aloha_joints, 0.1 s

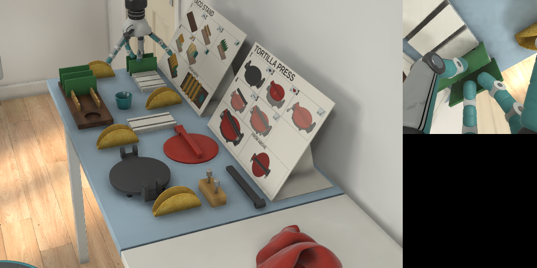R joints -8 69 54 2 55 -62, 761 112 80, 1 4 -100, 36 93 4, 21, tips 0 -18 146, 113 -37 129, 11 15 147, -11 15 147, -112 -36 129. Torso joints 827. Base. Camera -405 -1448 921, 59 62 -51, 73 -68 3
[-0.146, 1.207, 0.946, 0.041, 0.968, -1.077, 0.13, 0.000, -0.018, 0.146, 0.113, -0.037, 0.129, 0.011, 0.015, 0.147, -0.011, 0.015, 0.147, -0.112, -0.036, 0.129, 0.827, 0.000, 0.000, 0.000]

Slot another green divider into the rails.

[-0.146, 1.233, 0.933, 0.042, 0.955, -1.077, 0.07, 0.000, -0.013, 0.146, 0.113, -0.037, 0.130, 0.008, 0.011, 0.147, -0.007, 0.010, 0.147, -0.112, -0.036, 0.129, 0.827, 0.000, 0.000, 0.000]
